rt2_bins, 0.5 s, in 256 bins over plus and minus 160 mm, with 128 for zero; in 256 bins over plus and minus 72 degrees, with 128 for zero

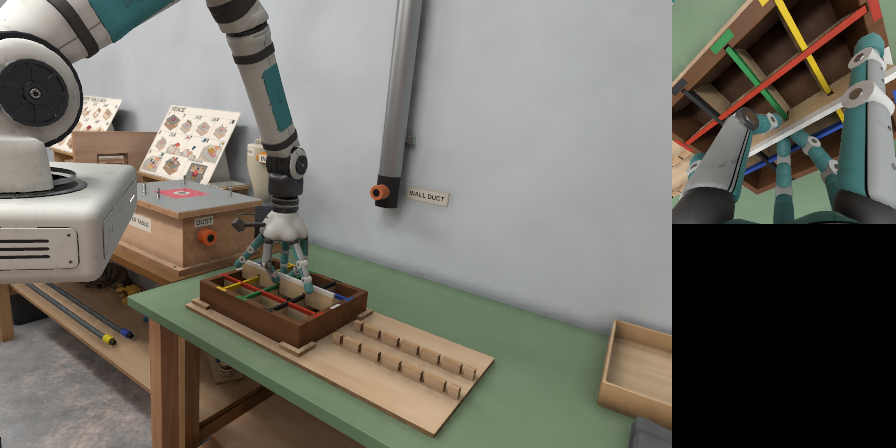R 445 332 88, 1 -1 -100, 80 60 0, 18, tips 0 -17 146, 105 -34 136, 10 13 147, -10 13 147, -107 -35 134. Camera 257 -583 456, 31 92 -25, 95 -29 8

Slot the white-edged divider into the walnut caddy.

0 128 128 138 128 128 128 225 128 128 128 131 127 125 128 128 128 128 128 128 127 128 127
